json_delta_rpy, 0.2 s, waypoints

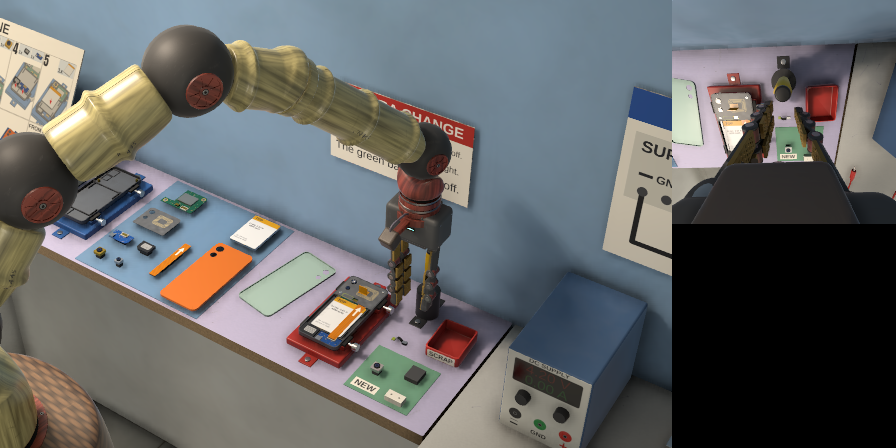R 673 -260 80, 0 1 -100, 10 -100 -1, 34. Camera -438 -1000 1280, 61 49 -62, 63 -78 0

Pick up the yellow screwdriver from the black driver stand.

{"arm": {"position": {"x": 17.8, "y": 1.5, "z": -1.2}, "rotation": {"roll": -0.4, "pitch": 0.2, "yaw": -0.5}}}
